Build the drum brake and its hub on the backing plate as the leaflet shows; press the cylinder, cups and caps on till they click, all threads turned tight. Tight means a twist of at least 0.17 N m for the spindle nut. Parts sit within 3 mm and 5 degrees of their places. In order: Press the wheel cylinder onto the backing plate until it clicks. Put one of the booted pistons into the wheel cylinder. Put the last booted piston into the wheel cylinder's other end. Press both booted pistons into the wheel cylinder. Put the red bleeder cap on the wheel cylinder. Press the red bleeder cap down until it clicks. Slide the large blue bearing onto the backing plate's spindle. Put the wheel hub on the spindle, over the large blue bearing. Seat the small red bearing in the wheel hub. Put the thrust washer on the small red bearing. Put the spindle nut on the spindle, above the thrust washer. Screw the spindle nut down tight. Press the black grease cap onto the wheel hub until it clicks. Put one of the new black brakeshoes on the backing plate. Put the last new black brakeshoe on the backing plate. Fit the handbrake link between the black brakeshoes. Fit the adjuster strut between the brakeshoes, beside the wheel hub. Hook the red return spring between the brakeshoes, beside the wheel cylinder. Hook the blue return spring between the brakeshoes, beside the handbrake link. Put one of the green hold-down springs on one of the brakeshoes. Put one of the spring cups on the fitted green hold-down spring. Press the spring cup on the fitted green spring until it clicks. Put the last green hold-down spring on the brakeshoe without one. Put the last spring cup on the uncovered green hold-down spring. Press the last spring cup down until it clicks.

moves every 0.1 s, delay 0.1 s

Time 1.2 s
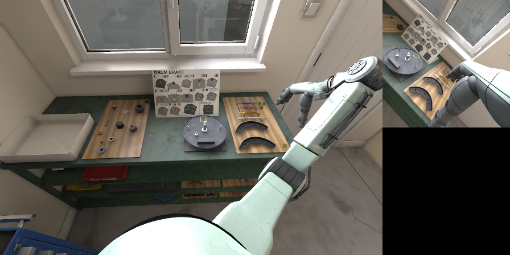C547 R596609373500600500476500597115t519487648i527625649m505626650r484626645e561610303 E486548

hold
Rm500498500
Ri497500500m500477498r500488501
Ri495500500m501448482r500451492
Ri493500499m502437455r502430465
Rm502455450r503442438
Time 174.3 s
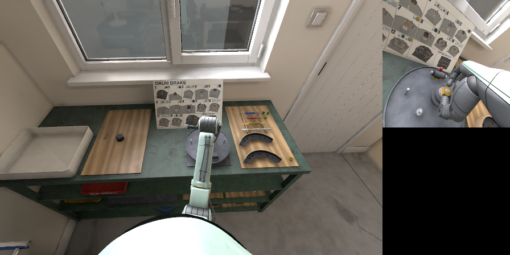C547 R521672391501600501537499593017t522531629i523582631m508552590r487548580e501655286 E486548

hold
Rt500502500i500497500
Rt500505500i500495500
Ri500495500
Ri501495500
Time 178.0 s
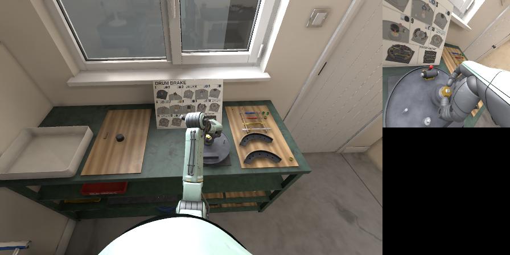C547 R521672390500600500574500567018t521530629i523582631m508552585r487548576e497653290 E486548

Rr500500503
Rm500500502
hold
R500496500t500496500i499503500
R500487500t500492500i499507500
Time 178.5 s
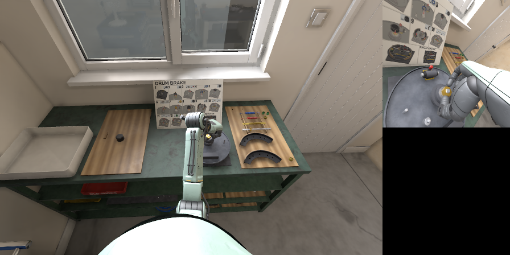C547 R521672391500600500574500567016t522532629i523582630m508552589r487548579e497653290 E486548

R495479500500499500500t500491502i499509502
R484478502500495500500i499506502
R471486504500491500500t500497501
R456502506499488500500
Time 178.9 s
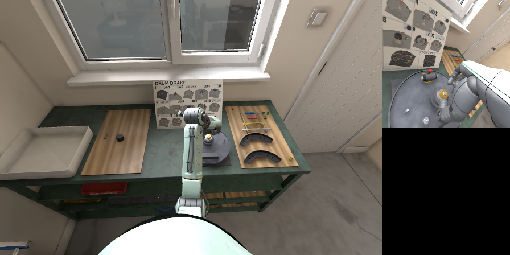C547 R518665391500600501572500570029t522523630i522590632m508552590r487548579e496652293 E486548

R445512508499485500500
R439513508500485500500
R438510508500486501500
R438507508500487501500
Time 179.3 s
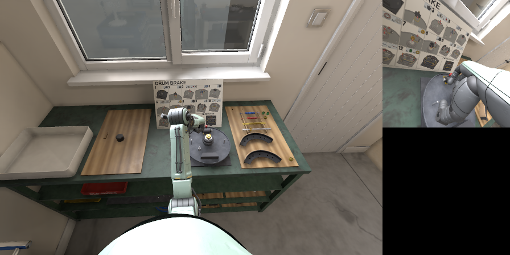C547 R496667394501600500556500583030t522522630i522591632m508552590r487548579e489652292 E486548

R438505508500488501500
R438504509501488501500
R438504509501487501500
R438505508500487501500
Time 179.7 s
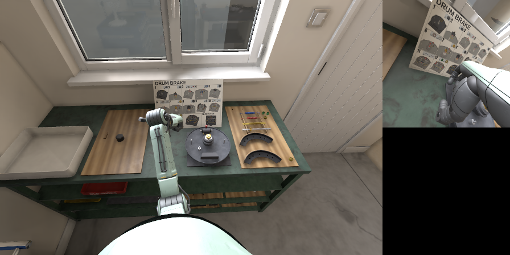C547 R468670398500600500539500592030t522522630i522591632m508552590r487548579e480650294 E486548

R438505509500486501500
R439507509501484500500
R439509509501482501500
R439511508500480501500
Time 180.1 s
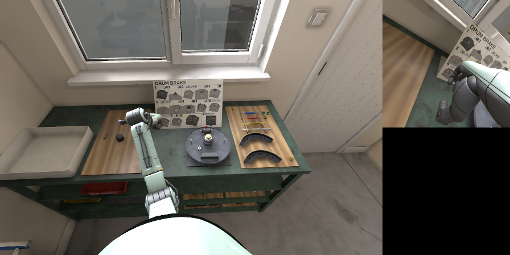C547 R441673402501600500518500598030t522522630i522591632m508552590r487548579e470646297 E486548

R440512508500479501500
R440514509501477501500
R442516509501475501500
R447516508501476501500
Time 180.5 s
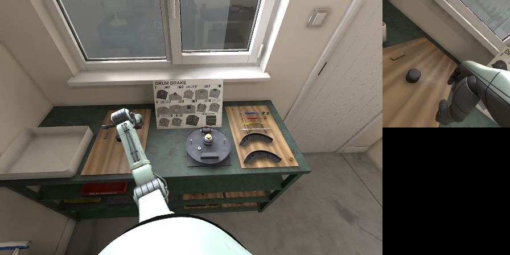C547 R414678405501600499486501599030t522522630i522591632m508552590r487548579e462639302 E486548

R455514507501479502500
R467511505501483502500
R479508504500488502500
R491503502
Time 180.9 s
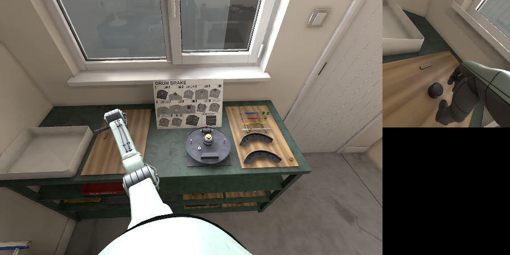C547 R394685408501600500455501589030t522522630i522591632m508552590r487548579e455630309 E486548

R499500501501499501500
hold
hold
hold
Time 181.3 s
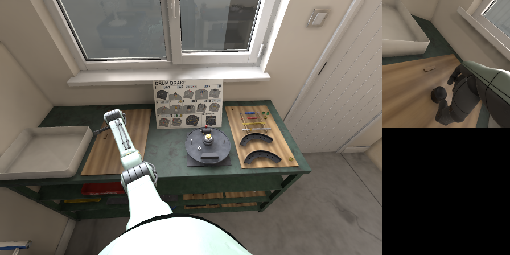C547 R391686408500600500451500587030t522522630i522591632m508552590r487548579e454628310 E486548

R501500501
R501500501
hold
R500500501
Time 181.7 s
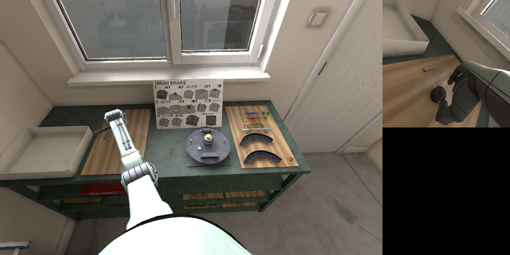C547 R391686409500600500451500587030t522522630i522591632m508552590r487548579e454628310 E486548

hold
R500500500
hold
R499505498
R496512497
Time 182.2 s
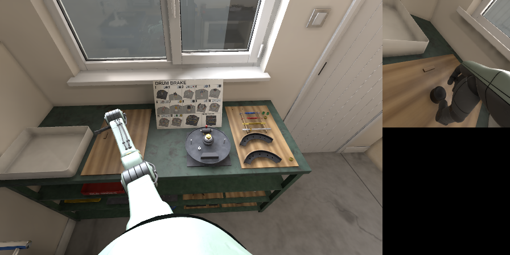C547 R391686409500600500451500587030t522522630i522591632m508552590r487548579e454628311 E486548

R496516497
R497514499
R499512499
R500510500
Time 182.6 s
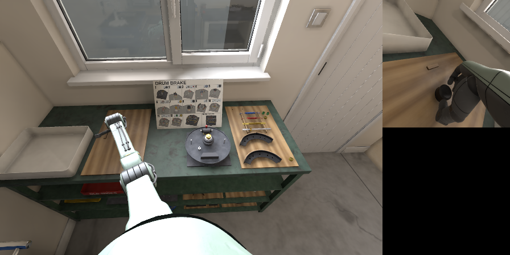C547 R390691408500600500451500587030t522522630i522591632m508552590r487548579e453628310 E486548

R500507500
hold
hold
hold
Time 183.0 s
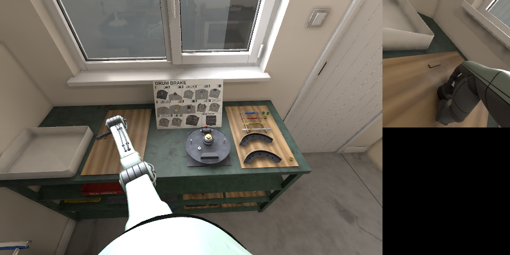C547 R390694408500600500451500587030t522522630i522591632m508552589r487548579e453627311 E486548

Rt500501498i500499498
Rt501505498i501496498
Ri501496499
Ri500496500
Rt499497501i500495500
Rt500504499i501496498
